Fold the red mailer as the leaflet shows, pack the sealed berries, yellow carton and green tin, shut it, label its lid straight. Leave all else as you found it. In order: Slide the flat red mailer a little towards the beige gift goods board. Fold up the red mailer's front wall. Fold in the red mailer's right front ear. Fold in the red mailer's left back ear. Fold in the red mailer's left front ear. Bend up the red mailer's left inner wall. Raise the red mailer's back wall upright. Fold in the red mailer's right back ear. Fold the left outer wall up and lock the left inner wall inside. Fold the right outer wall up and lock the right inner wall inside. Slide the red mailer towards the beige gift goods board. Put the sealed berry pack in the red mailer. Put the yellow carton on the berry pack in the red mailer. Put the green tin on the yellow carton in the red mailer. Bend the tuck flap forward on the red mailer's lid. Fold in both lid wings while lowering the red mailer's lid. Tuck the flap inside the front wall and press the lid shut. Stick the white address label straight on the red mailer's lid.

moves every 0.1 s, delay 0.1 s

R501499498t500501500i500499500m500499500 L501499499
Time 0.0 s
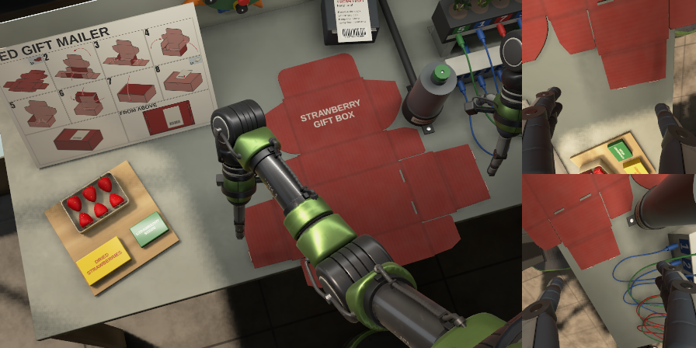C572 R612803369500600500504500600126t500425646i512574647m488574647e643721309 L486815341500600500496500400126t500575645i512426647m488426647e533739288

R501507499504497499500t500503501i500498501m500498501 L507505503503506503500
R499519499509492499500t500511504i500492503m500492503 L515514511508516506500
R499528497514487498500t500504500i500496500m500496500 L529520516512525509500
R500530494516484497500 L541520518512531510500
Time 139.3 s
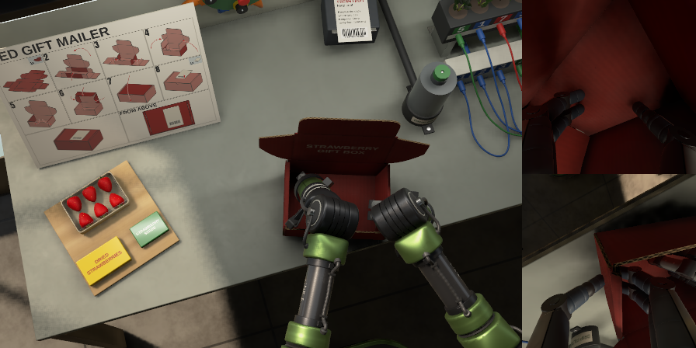C572 R562830336479593530403476506009t500488642i512513644m488514644e606784252 L531835345526595518435504576067t500542645i512459646m488458647e508782239

hold
Rt500511496i500490497m500485494
hold
Rt500513495i500489496m500484493 L499509496
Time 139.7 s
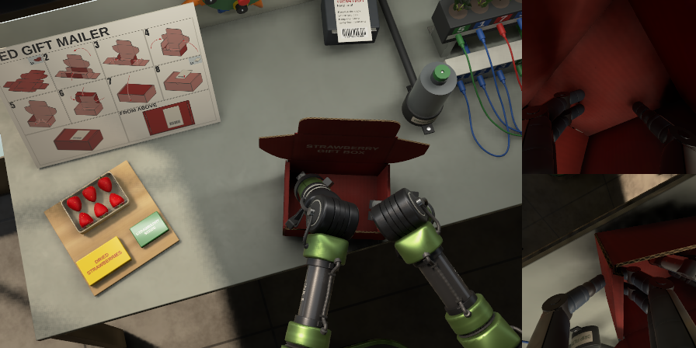C572 R562830336479593530403477506007t500488642i512512644m488513644e606784252 L531835345526595518435504576067t500542645i512459646m488458647e508782239

Rt500510497i500491497m500485495 L496490497
Rt500508498i500493498m500487495 L492469497i500497501
Rt500509497i500494498m500492498 L488454499497499498500
Rt500508497i500495498m500493498 L487449501496497496500t500497500i500504500m500503500
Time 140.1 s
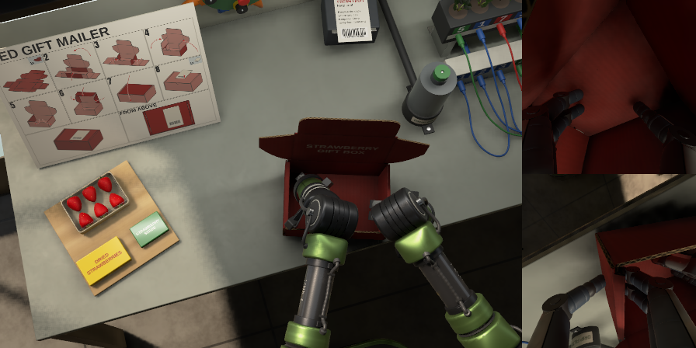C572 R562830337479593529403477506006t500489642i512512644m488512644e606785252 L530833344526595516435505576069t500543645i512456647m488458647e508783238

Rt500507498i500496499 L495462501493494491500t500496500i500503500
Rt500506498m500493498 L505475502489492487500t500497500i500503500m500503500
R499506499502500500500t500505499i500496499 L514484503487490485500t500496500i500505500m500504500
R499506499504501499500m500493498 L518488503486489485500i500502500m500502500
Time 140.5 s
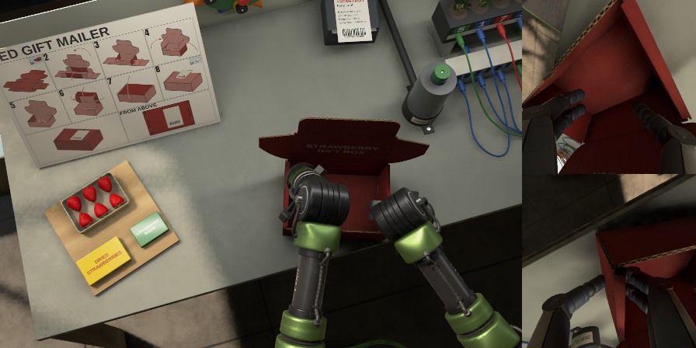C572 R562830336479593529403477506007t500489642i512512644m488513645e606784252 L528819344533594512432515572064t500540646i512459647m488460647e508781242

R498506499506501498500 L519489504487488485500t500493499i500506499m500506499
R498506498507501497500t500505499m500494498 L519489504487487485500t500495500i500505500m500505500
R499505498507501497500 L520490504488487485500t500495500i500505500m500505500
R499505498507501497500 L520491504488487486500t500496500i500505500m500505500
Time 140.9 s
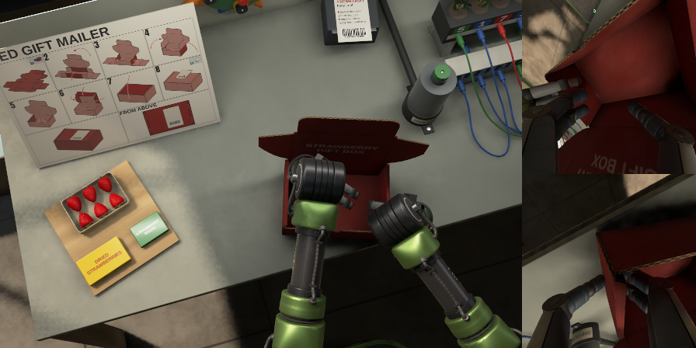C572 R562830337482592535402479505007t500489642i512512645m488513645e607785250 L535815345547588503428537559053t500535645i512464646m488465646e508779251

R499505498507502497500 L520492504489487486500t500496500i500505500m500505500
R499505498507502497500 L519493504489488487500t500495500i500505500m500505500
L518493504490489488500t500495500i500505500m500505500
L516494503491490489500t500496500i500504500m500505500
